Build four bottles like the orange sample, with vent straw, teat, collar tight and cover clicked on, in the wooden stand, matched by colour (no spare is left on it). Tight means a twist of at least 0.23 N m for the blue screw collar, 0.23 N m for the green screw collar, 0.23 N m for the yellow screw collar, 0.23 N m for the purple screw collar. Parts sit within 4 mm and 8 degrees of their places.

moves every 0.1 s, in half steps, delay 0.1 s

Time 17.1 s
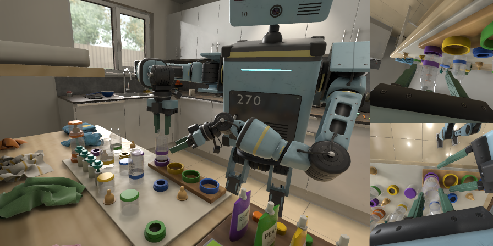C515 R480558430500600500587500451035e450497500 L492568427415550519478500402072e602557376

R500524500
R500520500e498498499
R500510500
hold
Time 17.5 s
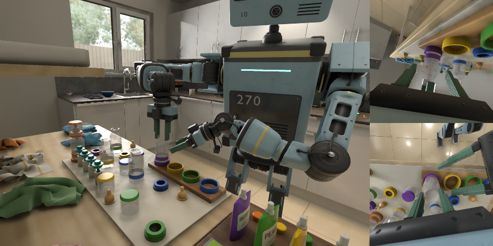C515 R480563430500600500587500451035e450498500 L492568427415550519478500402072e602557376

hold
hold
R500502500500500500514
hold
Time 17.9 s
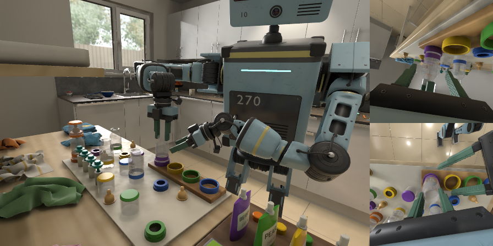C515 R480563430500600500587500451036e450498499 L492568427415550519478500402072e602557376

hold
hold
R500496500
R497482500500498500500
R490466500500496500500
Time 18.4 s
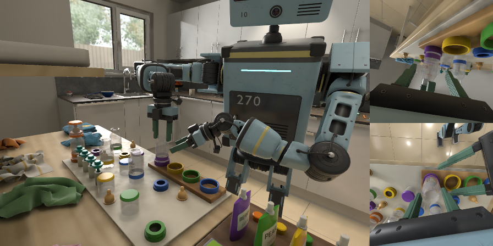C515 R480563430499600500587500451049e450498499 L492568427415550519478500402072e602557376

R460462499502488501500
R430468499502480501497
R409484500500474500500
R397498498500472500500
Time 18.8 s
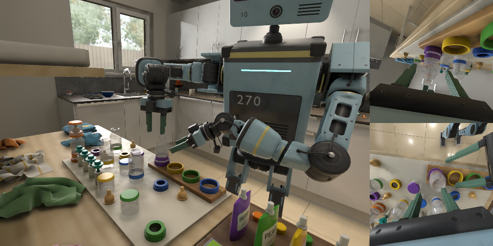C515 R472555430499600500591501459046e451496503 L492568427415550519478500402072e602557376

R393506497502470501500
R393508497502470501500
R396508497499470502500
R396508497499470502497e497496485
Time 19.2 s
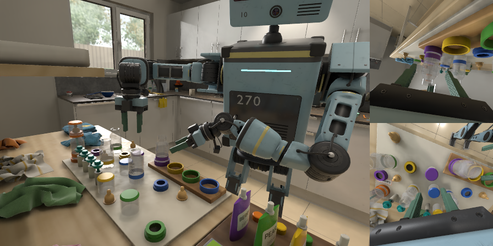C515 R449556429500600500598500480046e451497505 L492568427415550519478500402072e602557376

R393508497500470503500e496494479
R394508496500470503500e493498469
R396514497502468501500e492502458
R396520497502470501497e493504451
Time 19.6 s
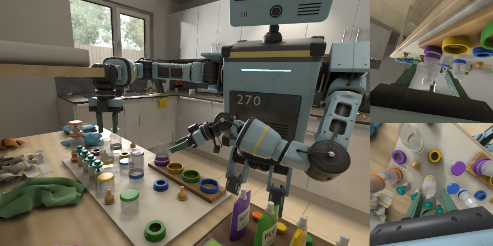C515 R426557428500600500600500503043e450497501 L492568427415550519478500402072e602557376

R404528496499474502500
R418540497500476503500
R441536497500482503500
R462526496500488503500
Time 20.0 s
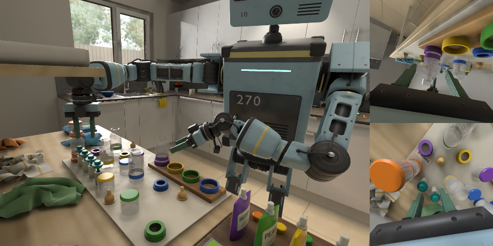C515 R405563428501600500597499523040e449499490 L492568427415550519478500402072e602557376

R481514498
hold
hold
hold
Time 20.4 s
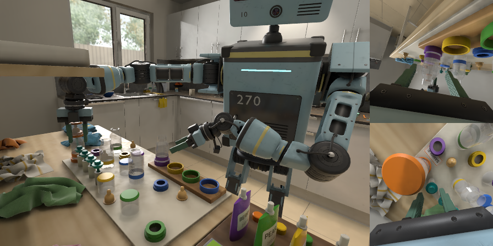C515 R400567428500600500596500528040e449500485 L492568427415550519478500402072e602557376

R500514500
R502526501
R502530501
R500524500498498499474
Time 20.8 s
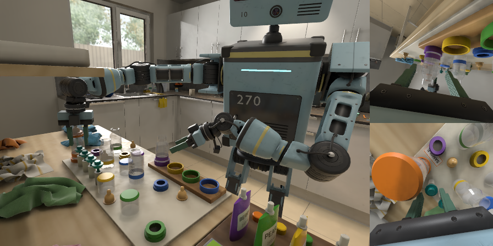C515 R400571428500600500596500528040e449501485 L492568427415550519478500402072e602557376

R501514498
R501506498500500500500
hold
R500502500
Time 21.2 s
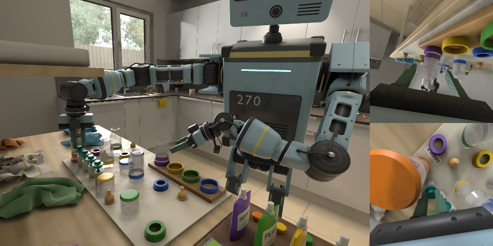C515 R400573428500600500596500529019e449503485 L492568427415550519478500402072e602557376

R500502500500500500495
hold
R500498500
R500482500
R500460500
R502430501
R507410501e500464513
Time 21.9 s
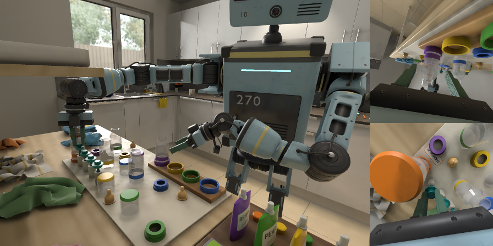C515 R400569428500600500596500529019e449501486 L492568427415550519478500402072e602557376

R530406501500502500500e502462527
R557412502500504500500e502470540
R576426504501506498500
R589440503501508498500
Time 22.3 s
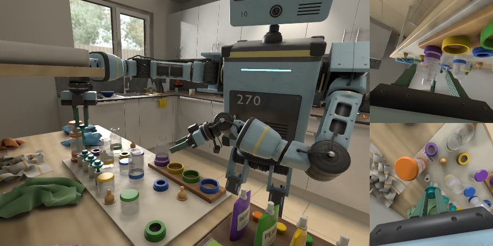C515 R407549428499600499596501527019e449494492 L492568427415550519478500402072e602557376

R600456502501508498500
R607470503501508498500
R610484502500508497500
R611490501500508497500
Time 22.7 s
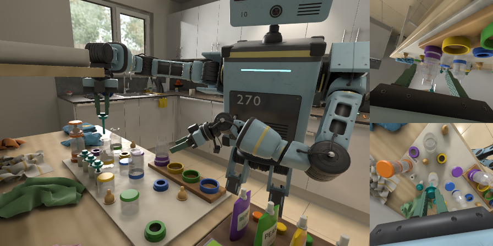C515 R428539429499600500598501522019e451493501 L492568427415550519478500402072e602557376

R611492501500508497500
R613494502500508497500e502492507
R613494502501508498500
R611494501501508498500
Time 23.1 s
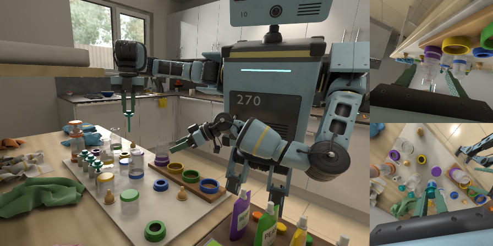C515 R452537429499600500599501516019e451492505 L492568427415550519478500402072e602557376

R608494501500508497500
R598498501500506497500
R571510500500504497500
R541520499
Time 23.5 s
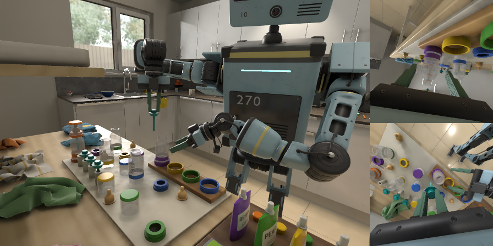C515 R475536430499600500599501510019e451491502 L492568427415550519478500402072e602557376

R517516501
R504506501
hold
hold
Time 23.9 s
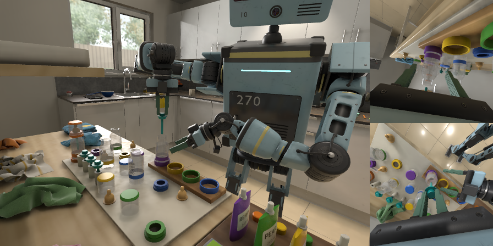C515 R480538430500600500600500510019e451491500 L492568427415550519478500402072e602557376

R501516498
R500536500502502501500
R500556500
R501566498e500514497
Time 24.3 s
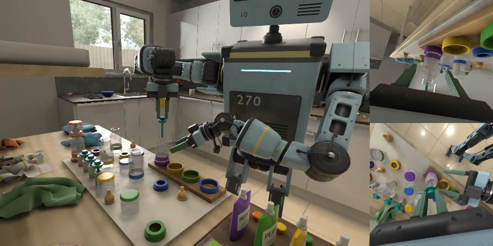C515 R480544430499600500600501509019e450492500 L492568427415550519478500402072e602557376

R501560498e499510502
R500546500498500499500
R500534500
R500520500
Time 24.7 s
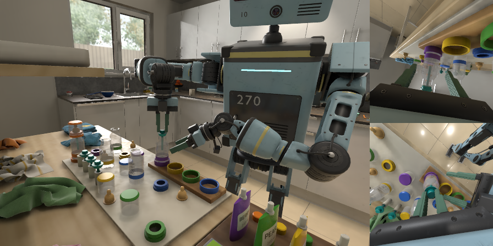C515 R481556430500600500600500508019e450495500 L492568427415550519478500402072e602557376

R500512500
hold
hold
R500502500500500500514
hold
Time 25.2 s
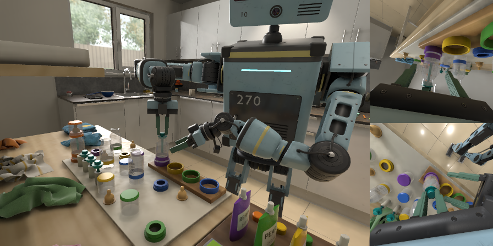C515 R481558430500600500600500508019e450496500 L492568427415550519478500402072e602557376

hold
hold
R500496500
R498482503
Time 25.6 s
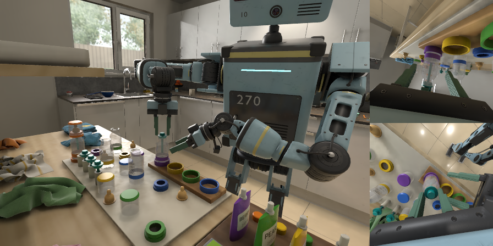C515 R481558430500600500600500508033e450496499 L492568427415550519478500402072e602557376

R493468509
R474472530
R454488553
R441512568
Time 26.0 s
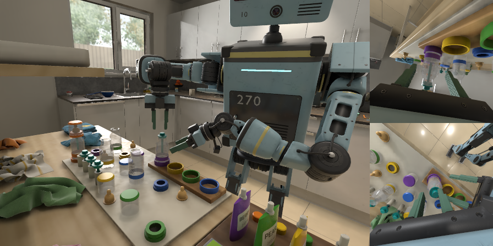C515 R477553434500600500600500509033e451495504 L492568427415550519478500402072e602557376

R436534575
R439544574502500501500
R441544573
R439546572
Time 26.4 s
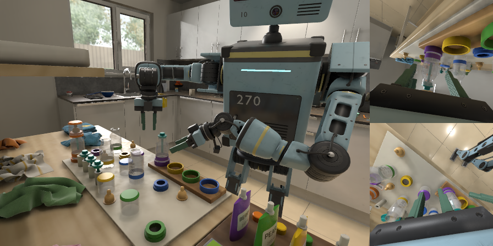C515 R463560450500600500600500509033e458499524 L492568427415550519478500402072e602557376

R438546573e538510558
R438546573e539512554
R439544572
R444542568
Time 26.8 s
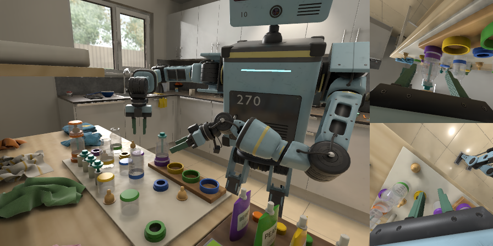C515 R450570466500600500600500509033e467501538 L492568427415550519478500402072e602557376

R449538562
R460530548
R474520530
R488510516
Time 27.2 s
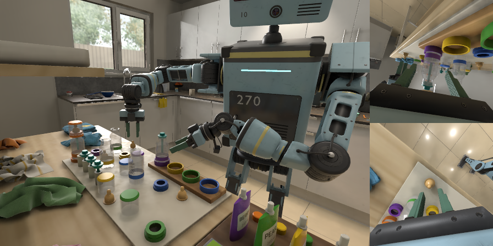C515 R440578478500600500600500509033e472501543 L492568427415550519478500402072e602557376

R496502505
hold
hold
R502512497500500500497
R505524497500498500496e497506498
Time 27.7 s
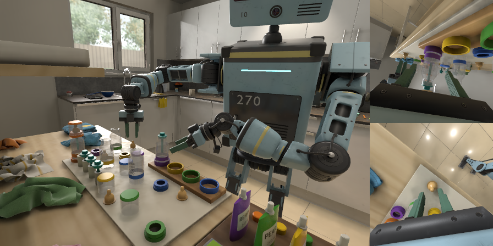C515 R439578479500600500600500508033e472501544 L492568427415550519478500402072e602557376

R504536498
R501540498
R502536501
R500524500
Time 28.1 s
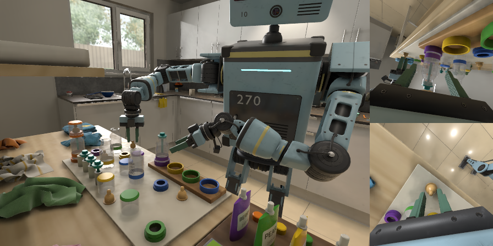C515 R439585479500600500600500509029e470502542 L492568427415550519478500402072e602557376

R500514500
R501506498500500500497
R500502500500500500496
R500502500
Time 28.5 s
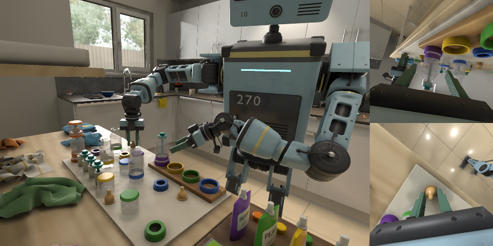C515 R439589479500600500600500509026e469501541 L492568427415550519478500402072e602557376

hold
hold
hold
R500502500
hold
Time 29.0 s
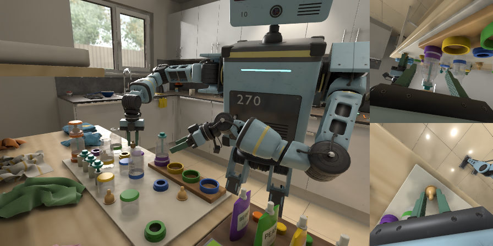C515 R440589479500600500600500509025e469501541 L492568427415550519478500402072e602557376

hold
R501482498
R505462494500498500500
R521444473500488500500
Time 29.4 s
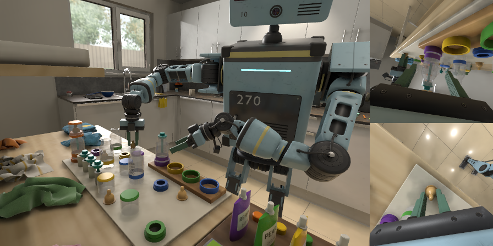C515 R440588479500600500600500509025e470501541 L492568427415550519478500402072e602557376

R539436454500478500500
R552436437500472500500e485504483
R557442430500468500500e477504472
R559444427500466500500e468498460
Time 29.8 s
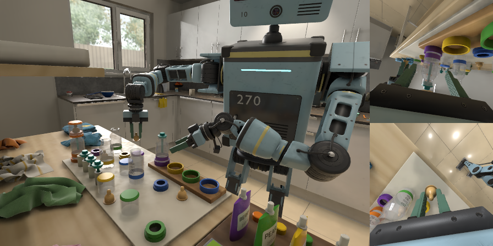C515 R447575470500600500597500523025e469501540 L492568427415550519478500402072e602557376

R561444428500466500500
R561442426500466500500
R561444426501466498500
R561442426501466498500
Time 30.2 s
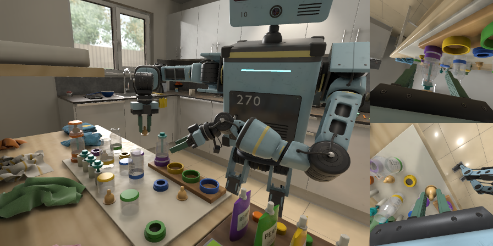C515 R461562454499600500588501548025e461500530 L492568427415550519478500402072e602557376

R559444427500468500500
R561456428500468500500
R557470433498468499500e475472409
R545486446500476497500e483478428
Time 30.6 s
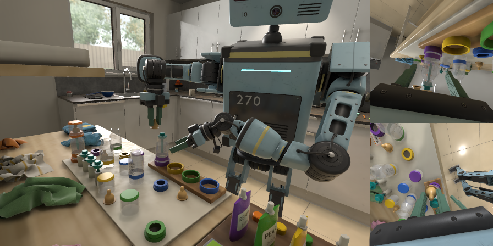C515 R474550438499600500573501568025e453496511 L492568427415550519478500402072e602557376

R528498464500484500500
R515504484500492500500
hold
R500500500498500499500
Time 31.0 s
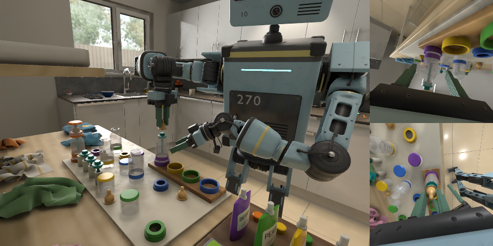C515 R481549429499600501563500578025e450493499 L492568427415550519478500402072e602557376

hold
R499502502
R499510502
R499520502
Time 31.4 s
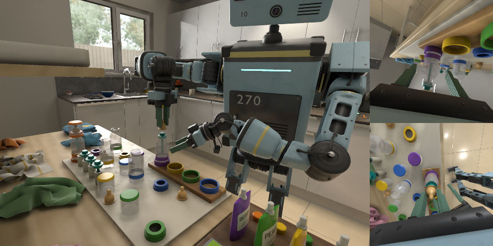C515 R481549429500600500563500578025e450494500 L492568427415550519478500402072e602557376

R499524502
R500522500
R500518500
R500516500
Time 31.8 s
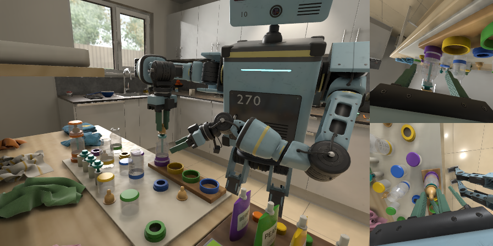C515 R481554430500600500563500578025e450495500 L492568427415550519478500402072e602557376

R500510500
hold
hold
R500500500501500498515
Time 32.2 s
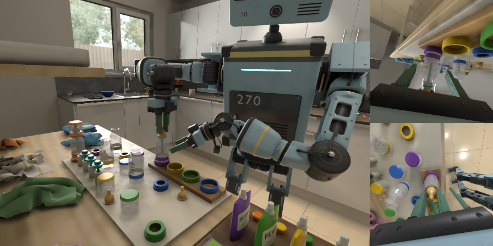C515 R481556430500600500563500578025e450496500 L492568427415550519478500402072e602557376

hold
hold
hold
R500492500
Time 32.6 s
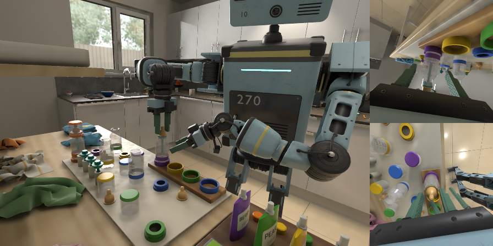C515 R481556430500600500563499578040e450496499 L492568427415550519478500402072e602557376

R499476502
R488460506499494502500
R467450513499488502503
R444464520500480500506
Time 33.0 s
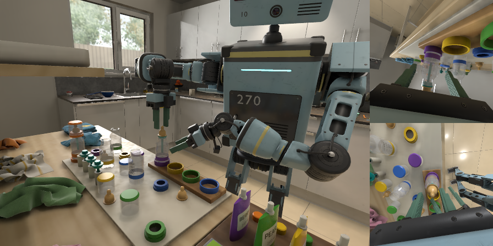C515 R479549431500600500560500580040e450495501 L492568427415550519478500402072e602557376

R421492527501472498500
R409514533500466500504
R407520534500466500500
R407520534502466501504
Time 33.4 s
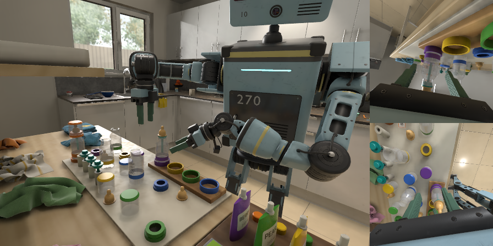C515 R461548437501600500542500591050e453496511 L492568427415550519478500402072e602557376

R406522533500466503500
R409522533500466503505
R407522534500464503500
R407522534500464500504
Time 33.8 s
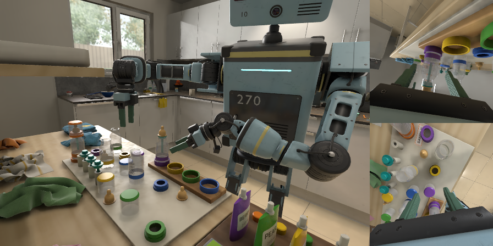C515 R441553444500600500517500599059e455498518 L492568427415550519478500402072e602557376

R409522533500466500500
R410528531500466503503
R414540529500466503500
R423554526502470501503
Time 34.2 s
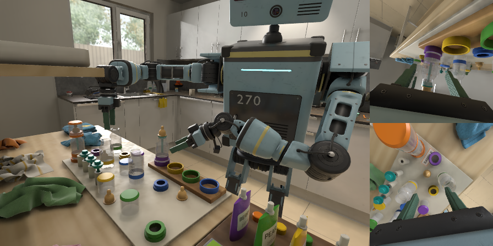C515 R421559451501600500491500600066e456499519 L492568427415550519478500402072e602557376

R434570522500476500500
R445578518499480502500e488504473
R456580514500482503500
R468564508500488503500
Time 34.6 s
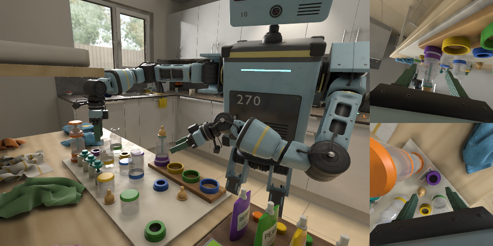C515 R407574456501600500473500596069e454500514 L492568427415550519478500402072e602557376

R482550506500492500500
R492528501
R497512500
hold
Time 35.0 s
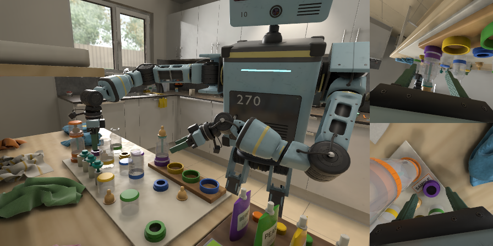C515 R403583457501600500468500595069e452502509 L492568427415550519478500402072e602557376

hold
R502518501
R503536502499500502500
R502538501
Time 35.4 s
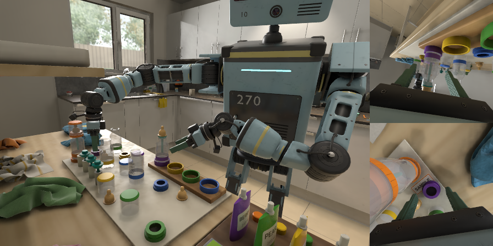C515 R403586457500600500469500595069e452502509 L492568427415550519478500402072e602557376

R500532500500500500475
R500518500
R500508500
hold
